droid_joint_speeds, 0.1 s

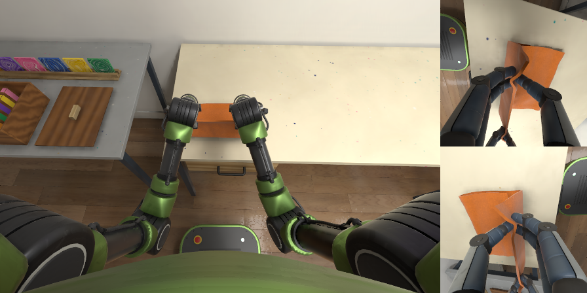R joints -22 5 115 -19 -75 -158, 546 -77 922, 16 -1 -99, -99 4 -16, 0, tips 0 -5 146, 12 5 147, -12 5 148. L joints -18 4 117 -17 -74 -161, 548 108 923, 17 0 -99, 98 5 17, 0, tips 0 10 145, 12 -4 147, -12 -5 147. Torso joints 618. Base. Head 0 63. Camera 96 0 1603, 45 0 -89, 0 -100 0

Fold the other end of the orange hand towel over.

[0.10, 0.40, -0.42, 0.11, -0.25, -0.15, 1.00, 0.000, 0.000, 0.000, 0.000, 0.000, 0.000, 0.000, 0.000, 0.000, 0.11, 0.39, -0.40, 0.17, -0.26, -0.08, 1.00, 0.000, 0.000, 0.000, 0.000, 0.000, 0.000, 0.000, 0.000, 0.000, 0.000, 0.000, 0.000, 0.00, 0.00, 0.00]
